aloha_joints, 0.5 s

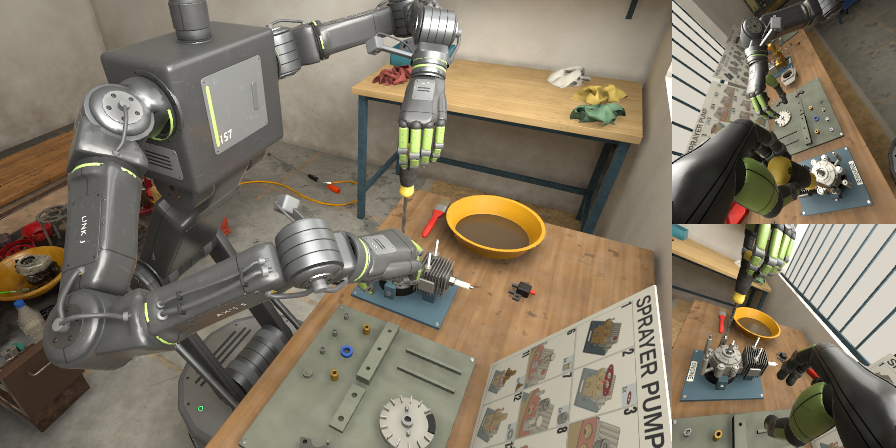R joints 44 46 -33 103 92 -68 -21, 477 -140 1012, -2 33 -95, 49 83 27, 46, tips 15 16 124, 23 77 125, 6 77 125, -10 40 66, -21 39 59. L joints 105 46 -91 110 111 -59 -14, 423 75 1104, 0 1 -100, -24 97 1, 24, tips 16 -27 124, 20 -67 125, 3 -64 125, -12 -59 121, -28 -61 110. Torso joints 450. Base. Camera 651 -596 1476, -40 70 -60, 87 48 -2
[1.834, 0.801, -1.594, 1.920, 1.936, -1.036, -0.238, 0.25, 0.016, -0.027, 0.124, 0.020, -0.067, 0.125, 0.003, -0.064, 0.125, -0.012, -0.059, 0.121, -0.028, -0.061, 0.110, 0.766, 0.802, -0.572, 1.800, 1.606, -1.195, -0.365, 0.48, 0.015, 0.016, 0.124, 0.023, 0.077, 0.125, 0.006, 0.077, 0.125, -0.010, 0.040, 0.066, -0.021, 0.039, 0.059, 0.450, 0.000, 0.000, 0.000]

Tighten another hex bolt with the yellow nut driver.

[1.688, 0.591, -1.447, 1.549, 2.257, -1.506, -1.161, 0.09, 0.018, -0.065, 0.107, 0.020, -0.043, 0.116, 0.004, -0.051, 0.119, -0.012, -0.059, 0.121, -0.028, -0.062, 0.110, 0.764, 0.803, -0.572, 1.804, 1.605, -1.194, -0.364, 0.48, 0.015, 0.016, 0.124, 0.023, 0.077, 0.125, 0.006, 0.077, 0.125, -0.010, 0.040, 0.066, -0.021, 0.039, 0.059, 0.451, 0.000, 0.000, 0.000]
